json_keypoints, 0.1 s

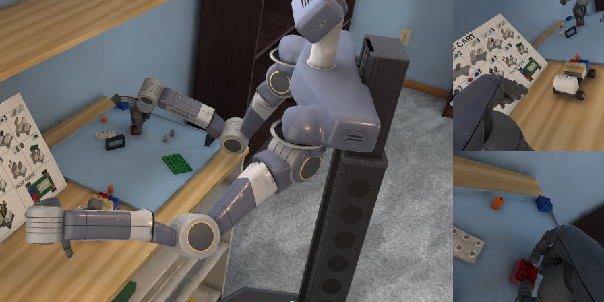R 542 -395 19, 1 -2 -100, 36 -93 2, 13, tips 17 27 106, 18 67 107, 7 44 75, -10 40 66, -22 39 59. L 583 336 170, -11 -34 -94, -50 83 -24, 96, tips 15 12 123, 21 -106 124, 4 -106 125, -13 -107 122, -28 -104 102. Base. Camera 258 1388 1098, -1 -85 -53, -99 -5 11
{"right": {"points": [540.2, -392.4, 139.3, 535.9, -379.6, 18.9, 547.9, -410.2, 19.7], "thumb": [17.1, 27.3, 106.0], "index": [17.6, 66.6, 107.2], "middle": [6.6, 44.0, 74.5], "ring": [-9.8, 39.9, 65.9], "little": [-21.6, 39.0, 59.3]}, "left": {"points": [596.1, 376.6, 282.5, 554.0, 384.8, 156.3, 611.7, 288.0, 184.1], "thumb": [15.1, 12.0, 123.1], "index": [21.1, -105.7, 124.2], "middle": [4.0, -106.2, 125.3], "ring": [-12.5, -106.9, 121.5], "little": [-28.1, -104.4, 102.2]}, "base": [0.0, 0.0, 0.000]}

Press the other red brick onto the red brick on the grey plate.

{"right": {"points": [539.4, -392.6, 137.9, 534.8, -379.4, 17.5, 547.2, -411.0, 18.4], "thumb": [18.0, 26.4, 107.0], "index": [17.4, 66.7, 107.1], "middle": [6.6, 44.0, 74.6], "ring": [-9.8, 39.9, 66.6], "little": [-21.3, 39.1, 59.0]}}
